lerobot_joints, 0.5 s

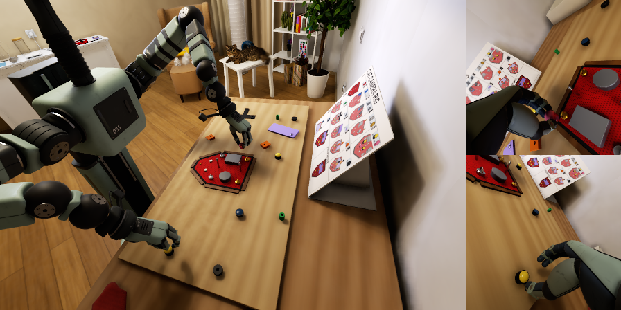R joints 153 73 21 130 42 10 -63, 430 -292 67, -1 0 -100, 94 34 -1, 37, tips 12 14 104, 20 64 105, 5 65 105, -8 34 55. L joints 131 28 41 116 33 13 -28, 517 109 92, 3 -2 -100, -94 33 -3, 13, tips 13 -27 104, 20 -53 105, 5 -52 104, -9 -37 46. Torso joints 653. Base. Camera 743 -467 590, -32 68 -66, 94 33 -11
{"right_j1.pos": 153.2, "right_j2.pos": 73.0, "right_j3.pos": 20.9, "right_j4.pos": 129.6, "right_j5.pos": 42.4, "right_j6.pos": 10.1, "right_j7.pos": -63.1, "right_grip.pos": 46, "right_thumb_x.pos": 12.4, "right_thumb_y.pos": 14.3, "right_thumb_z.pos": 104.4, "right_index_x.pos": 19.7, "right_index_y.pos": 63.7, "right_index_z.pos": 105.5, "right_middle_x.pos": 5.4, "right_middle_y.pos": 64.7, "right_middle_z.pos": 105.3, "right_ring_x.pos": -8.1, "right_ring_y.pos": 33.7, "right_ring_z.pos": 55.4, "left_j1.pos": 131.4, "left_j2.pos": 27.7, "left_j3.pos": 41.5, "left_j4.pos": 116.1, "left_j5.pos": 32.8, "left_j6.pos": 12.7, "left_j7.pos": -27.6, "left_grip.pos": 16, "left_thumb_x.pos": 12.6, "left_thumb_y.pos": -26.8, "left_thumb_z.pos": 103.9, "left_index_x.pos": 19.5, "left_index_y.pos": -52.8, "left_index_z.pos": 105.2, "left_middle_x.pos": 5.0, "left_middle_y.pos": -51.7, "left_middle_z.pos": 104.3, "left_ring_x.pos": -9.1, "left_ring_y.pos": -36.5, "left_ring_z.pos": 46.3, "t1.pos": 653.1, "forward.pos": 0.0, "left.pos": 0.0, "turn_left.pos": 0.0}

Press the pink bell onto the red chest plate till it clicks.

{"right_j1.pos": 153.1, "right_j2.pos": 72.9, "right_j3.pos": 20.9, "right_j4.pos": 129.5, "right_j5.pos": 42.3, "right_j6.pos": 10.1, "right_j7.pos": -63.2, "right_grip.pos": 40, "right_thumb_x.pos": 12.9, "right_thumb_y.pos": 16.3, "right_thumb_z.pos": 104.1, "right_index_x.pos": 19.7, "right_index_y.pos": 61.8, "right_index_z.pos": 105.5, "right_middle_x.pos": 5.4, "right_middle_y.pos": 62.0, "right_middle_z.pos": 104.8, "right_ring_x.pos": -9.1, "right_ring_y.pos": 33.7, "right_ring_z.pos": 55.4, "left_j1.pos": 135.6, "left_j2.pos": 13.3, "left_j3.pos": 49.2, "left_j4.pos": 140.7, "left_j5.pos": 44.2, "left_j6.pos": 28.8, "left_j7.pos": 7.0, "left_grip.pos": 1, "left_thumb_x.pos": 14.7, "left_thumb_y.pos": -44.7, "left_thumb_z.pos": 96.8, "left_index_x.pos": 17.8, "left_index_y.pos": -41.2, "left_index_z.pos": 101.3, "left_middle_x.pos": 4.5, "left_middle_y.pos": -44.2, "left_middle_z.pos": 101.3, "left_ring_x.pos": -9.1, "left_ring_y.pos": -36.6, "left_ring_z.pos": 46.2, "t1.pos": 653.0, "forward.pos": 0.0, "left.pos": 0.0, "turn_left.pos": 0.0}
